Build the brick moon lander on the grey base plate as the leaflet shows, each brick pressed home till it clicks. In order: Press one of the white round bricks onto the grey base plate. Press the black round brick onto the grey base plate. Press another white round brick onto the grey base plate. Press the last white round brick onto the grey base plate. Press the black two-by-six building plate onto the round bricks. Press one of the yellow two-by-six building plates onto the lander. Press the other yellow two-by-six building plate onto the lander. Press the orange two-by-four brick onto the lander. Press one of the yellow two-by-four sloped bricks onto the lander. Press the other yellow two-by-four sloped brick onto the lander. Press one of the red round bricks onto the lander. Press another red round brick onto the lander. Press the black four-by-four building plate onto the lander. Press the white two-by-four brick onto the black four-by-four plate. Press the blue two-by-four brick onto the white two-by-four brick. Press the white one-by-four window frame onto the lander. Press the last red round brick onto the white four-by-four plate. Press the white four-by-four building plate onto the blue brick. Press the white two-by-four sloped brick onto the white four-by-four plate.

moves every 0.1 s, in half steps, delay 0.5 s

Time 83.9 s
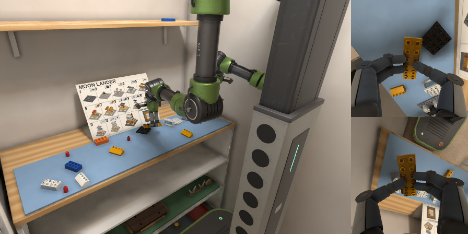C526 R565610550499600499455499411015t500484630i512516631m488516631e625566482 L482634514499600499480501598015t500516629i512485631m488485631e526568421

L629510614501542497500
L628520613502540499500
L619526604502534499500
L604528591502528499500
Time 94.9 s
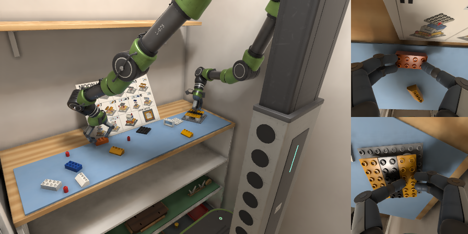C526 R541643576500600499540500591015t500484627i512517630m488516630e592562523 L413646489500600500580500560044t500531629i512470631m488470631e466542450

R504502498500500500500t500502500i500498500m500498500
R504498498t500499500i500501500m500501500 L510492506500498500500
R504496498t500498500i500502500m500502500 L520486513
R504486498 L547472528500494500500
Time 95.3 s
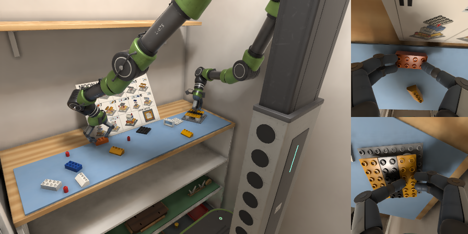C526 R541643576500600499540500591015t500484627i512516630m488516630e592562523 L413645490500600500580500560044t500531629i512470631m488470631e465542450

R504474498t500499502i500499501m500500501 L574458541500492500500
R506460495503494501500t500499501i500499500 L606448561500488500500
R510452493503484501500t500499502i500500501m500500501 L630442576500486500500
R513458494512466505500t500500501i500499500m500499500 L649440588502484499500
R512474496523448511500t500503499i500498499m500498499 L657442594502484499500
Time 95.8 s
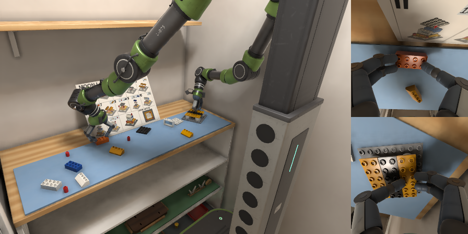C526 R541643576500600499540501591017t500483627i512517630m488517630e592562522 L415645491500600499580500561044t500531629i512470631m488470631e471547449

R513488496535432512500t500500501i500499500m500499500 L658454597502486499500
R515496495541420511500t500502499i500498499m500498499 L657468596502486499500
R519498488541412506500t500500501i500500501m500500501 L657482596502488499500
R522500482538406501500t500503499i500498500m500498500 L657492596502488499500
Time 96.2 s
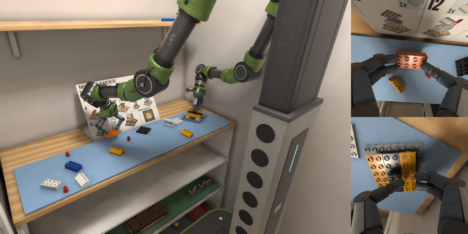C526 R541638575500600500538500593018t500482629i512517630m488517631e593563520 L428638500500600499576500565044t500531629i512470631m488470631e487557446

R526500476531404496500t500500501i500500501m500500501 L656498596502488499500
R531500469526402489500m500499500 L656500596502486499500
R537500462521402485500 L656500596502486499500
R544500453516402479500 L656500596502484499500
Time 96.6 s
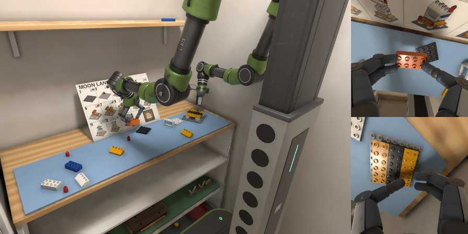C526 R543635575490598518499482598015t500483629i512516630m488516630e598566511 L457629517500600499570501572044t500531629i512470631m488470631e506564444

R550500444510402475500 L656500596502484499500
R557498436505402470500 L656502596502482499500
R565498425497402468500 L656510596502480499500
R576498415493404463500 L655518595502478499500
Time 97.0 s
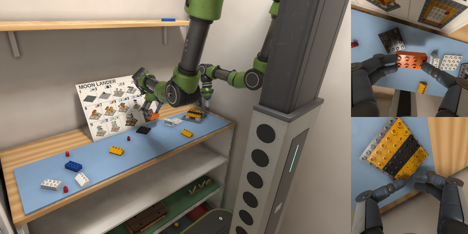C526 R547634572479594527449466579014t500484630i512515631m488515631e604567502 L482629533500600499564501577044t500531629i512470631m488470631e514565446

R585500406486406462500 L646524590504478498500
R595500399483406462500 L632528581504478498500
R589500406484410468500 L602524561502484499500
R578498419488414477500 L567518540502488499500
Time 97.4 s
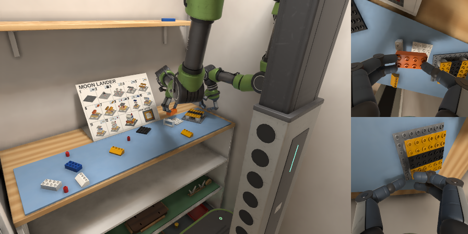C526 R556634563479596521411473537014t500484630i512515631m488515631e611568493 L507629550500600499557501582044t500531629i512470631m488470631e519563453

R555498444493432486500 L535508521
R533498463496452493500
L503500501
R504500491
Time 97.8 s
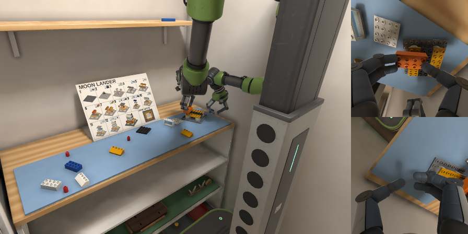C526 R570635547493600506401493486014t500484630i512515631m488515631e622566484 L531633564500600500546500589044t500531629i512470631m488470631e525558466

R503500496500496500500
R501500497
hold
hold
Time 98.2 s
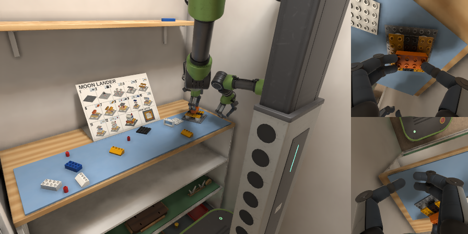C526 R579634538500600500413500451014t500484630i512515631m488515631e632564478 L537635568500600500542500591044t500531629i512470631m488470631e526556469

hold
hold
R498498496 L497500495
L496500493
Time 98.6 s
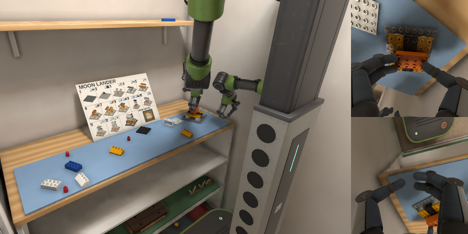C526 R579635538500600500415500448014t500484630i512515631m488515631e632564478 L537635569501600500542500591044t500531629i512470631m488470631e526556469

R498500496
R498500496
hold
hold
hold
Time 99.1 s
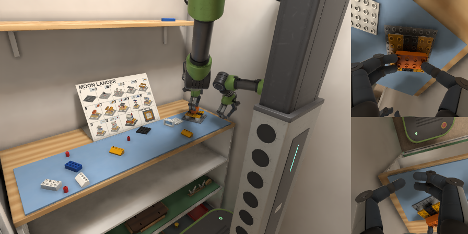C526 R579635538500600500415500448014t500484630i512515631m488515631e632564478 L537635568501600500542500591044t500531629i512470631m488470631e526557469

hold
L502500495
L502502495499500503500
hold
L500504496
L499504498500500500500
L499504498
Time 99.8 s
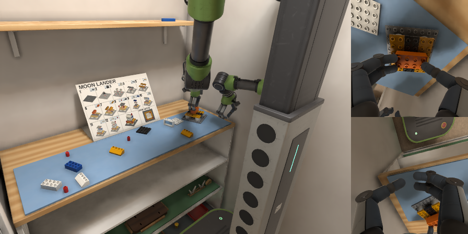C526 R579635538500600500415500448014t500484630i512515631m488515631e632564478 L537635568501600500542500591044t500531629i512470631m488470631e526557468

L499504498
L498504496
L500506496
L499512494
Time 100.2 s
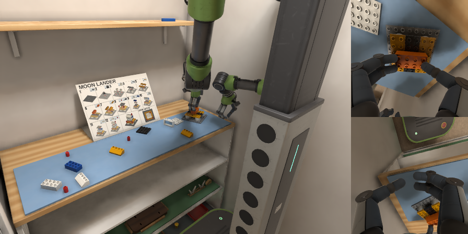C526 R579635538500600500415500448014t500484630i512515631m488515631e632564478 L537636567499600500542501591044t500531629i512470631m488470631e526557468

L500520491497500499500
L499526489
L498532487496500500500
L497538486
L498540483
